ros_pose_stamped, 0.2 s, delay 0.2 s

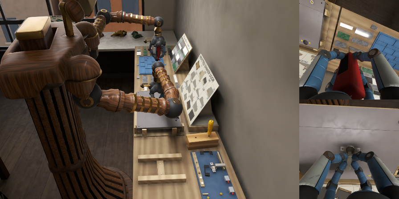R 521 224 113, 0 0 -100, 79 62 1, 18, tips 0 -19 178, 21 4 177, 4 19 177, -18 -4 176. L 619 644 281, -2 -1 -100, -83 56 1, 35, tips 0 29 177, 30 -3 177, 2 -26 176, -26 -2 177. Base. Camera 181 -1121 1097, 17 80 -57, 98 -21 -1
right_pose: {position: {x: 0.5215, y: 0.2241, z: 0.1131}, orientation: {x: 0.438, y: 0.899, z: 0.003, w: 0.001}}
right_gripper: {position: 0.0177}
right_thumb: {thumb_x: 0.0000, thumb_y: -0.0188, thumb_z: 0.1775}
right_index: {index_x: 0.0208, index_y: 0.0041, index_z: 0.1772}
right_middle: {middle_x: 0.0036, middle_y: 0.0185, middle_z: 0.1766}
right_ring: {ring_x: -0.0182, ring_y: -0.0039, ring_z: 0.1756}
left_pose: {position: {x: 0.6194, y: 0.6444, z: 0.2812}, orientation: {x: 0.467, y: -0.884, z: -0.001, w: 0.008}}
left_gripper: {position: 0.0355}
left_thumb: {thumb_x: 0.0000, thumb_y: 0.0291, thumb_z: 0.1769}
left_index: {index_x: 0.0299, index_y: -0.0028, index_z: 0.1769}
left_middle: {middle_x: 0.0017, middle_y: -0.0260, middle_z: 0.1764}
left_ring: {ring_x: -0.0255, ring_y: -0.0021, ring_z: 0.1765}
base: {forward: 0.0000, left: 0.0000, turn_left: 0.000}

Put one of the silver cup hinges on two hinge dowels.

right_pose: {position: {x: 0.5488, y: 0.2405, z: 0.1422}, orientation: {x: 0.438, y: 0.899, z: 0.002, w: 0.000}}
right_gripper: {position: 0.0023}
right_thumb: {thumb_x: 0.0010, thumb_y: -0.0098, thumb_z: 0.1725}
right_index: {index_x: 0.0068, index_y: -0.0074, index_z: 0.1691}
right_middle: {middle_x: -0.0039, middle_y: 0.0064, middle_z: 0.1705}
right_ring: {ring_x: -0.0103, ring_y: 0.0073, ring_z: 0.1717}
left_pose: {position: {x: 0.6192, y: 0.6443, z: 0.2821}, orientation: {x: 0.467, y: -0.884, z: -0.001, w: 0.008}}
left_gripper: {position: 0.0206}
left_thumb: {thumb_x: -0.0020, thumb_y: 0.0049, thumb_z: 0.1629}
left_index: {index_x: -0.0041, index_y: -0.0038, index_z: 0.1559}
left_middle: {middle_x: 0.0028, middle_y: 0.0091, middle_z: 0.1524}
left_ring: {ring_x: 0.0085, ring_y: -0.0022, ring_z: 0.1552}
base: {forward: 0.0001, left: 0.0000, turn_left: 0.000}
